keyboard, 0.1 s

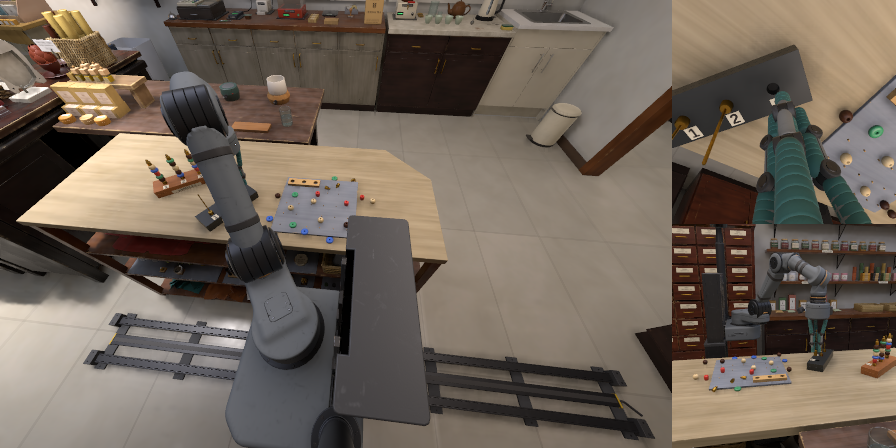R -352 573 607, 0 100 0, 27 -1 96, 14. Camera 661, 0 81 59, 100 0 0

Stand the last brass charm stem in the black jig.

> a2 f3 s1 x7
